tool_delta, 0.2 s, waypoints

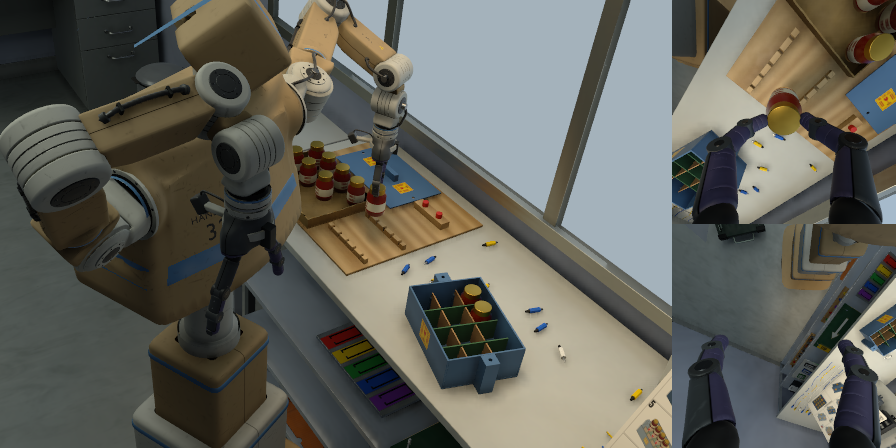R -72 711 786, 0 100 0, 53 0 85, 126, tips 0 -74 146, 0 74 147. L 178 1035 1565, 0 100 1, 22 -1 98, 34, tips 0 25 146, 0 -25 146. Base. Camera 1222, 4 59 80, 100 -7 0

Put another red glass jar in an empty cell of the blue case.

R500500500500500500500 L456461499500500500485t500484495i500524492 B500500500
